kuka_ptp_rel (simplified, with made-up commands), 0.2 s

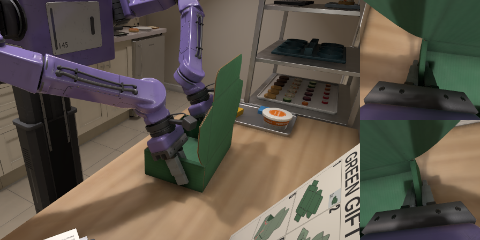R joints 87 36 71 92 42 64 49, 609 -133 29, 47 4 -88, 8 -100 -1, 15. L joints 111 14 39 94 60 50 80, 587 106 28, 48 7 -88, 5 -100 -5, 14. Torso joints 817. Base. Camera 868 -621 443, -45 79 -43, 86 51 4

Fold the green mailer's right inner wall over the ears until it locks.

R: PTP_REL {A1 1.94, A2 -1.36, A3 -1.22, A4 0.19, A5 -0.87, A6 2.99, A7 -1.05}
R: GRIP(30.4)
L: PTP_REL {A1 0.05, A2 0.02, A3 -0.05, A4 0.07, A5 -0.03, A6 -0.05, A7 0.09}
L: GRIP(4.0)
